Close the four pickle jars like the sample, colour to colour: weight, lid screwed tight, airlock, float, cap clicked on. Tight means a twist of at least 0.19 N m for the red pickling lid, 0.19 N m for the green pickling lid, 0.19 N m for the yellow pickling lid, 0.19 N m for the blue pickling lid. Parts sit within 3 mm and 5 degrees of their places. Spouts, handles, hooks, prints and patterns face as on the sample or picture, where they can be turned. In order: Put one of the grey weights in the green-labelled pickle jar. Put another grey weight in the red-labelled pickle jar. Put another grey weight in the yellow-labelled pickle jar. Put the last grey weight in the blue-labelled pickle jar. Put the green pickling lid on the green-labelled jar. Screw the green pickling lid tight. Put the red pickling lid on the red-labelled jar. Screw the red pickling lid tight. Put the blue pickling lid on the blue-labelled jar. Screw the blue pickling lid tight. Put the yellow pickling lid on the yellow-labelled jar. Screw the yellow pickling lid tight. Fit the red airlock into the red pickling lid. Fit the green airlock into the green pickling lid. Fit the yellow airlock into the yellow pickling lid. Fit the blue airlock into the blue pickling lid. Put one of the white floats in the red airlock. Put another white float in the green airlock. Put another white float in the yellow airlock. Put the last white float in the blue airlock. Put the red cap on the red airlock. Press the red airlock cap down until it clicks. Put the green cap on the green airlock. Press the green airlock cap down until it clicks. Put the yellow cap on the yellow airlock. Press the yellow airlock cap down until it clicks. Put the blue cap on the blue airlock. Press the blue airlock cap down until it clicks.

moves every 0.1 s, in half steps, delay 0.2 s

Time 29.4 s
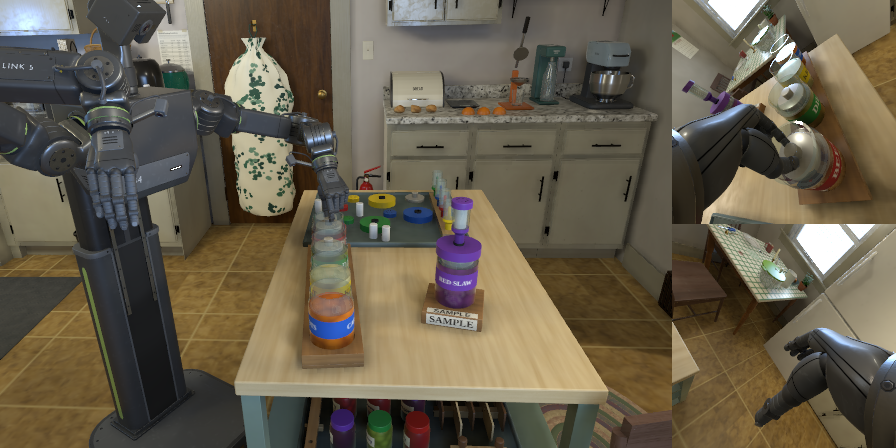C523 R423561421500600500531500405081t513490603i518589604m503590605r489590602l476588586e339514435 L495611529500600500465500594009t513477604i513447606m506463553r491464547l481464542e473578623

Lt500502500i500498500
Lt500503500i500497500
L498498502
Lt500500499i500497500m500501504r500500501l501502502
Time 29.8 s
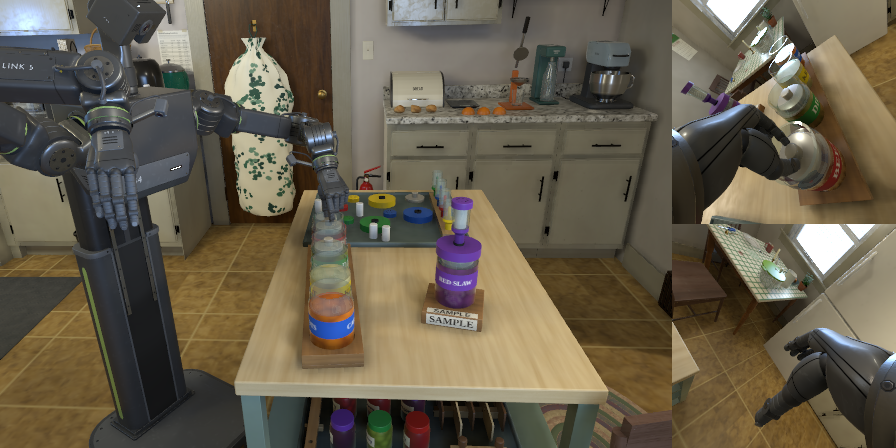C523 R423561421500600500531500405081t513490603i518589604m503590605r489590602l476588586e339514435 L495611529500600500466500594013t513480605i513445606m506463553r491464547l481464542e473578623

Lt500499500m500500505r500502505l501502505
L498496502m500499506r500501504l500501503
L498480500m500500505r500501506l500501502
L500458500t500502500i500497499m500501504l500501504
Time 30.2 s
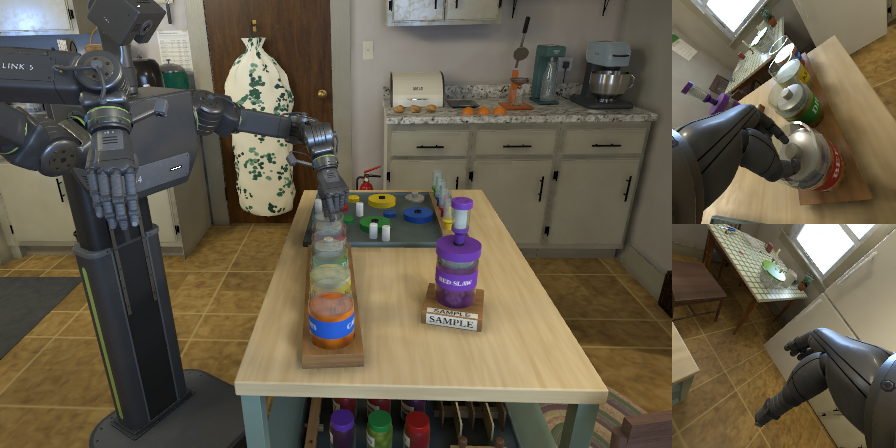C523 R423561421500600500531500405081t513490603i518589604m503590605r489590602l476588586e339514435 L495611529500600500466500594015t513480604i513442606m506463557r491465549l482466545e473578623

L516436502t500505500i500495500m499501503r500501504
L536424503r500500502
L576436506
L612458509m500500501
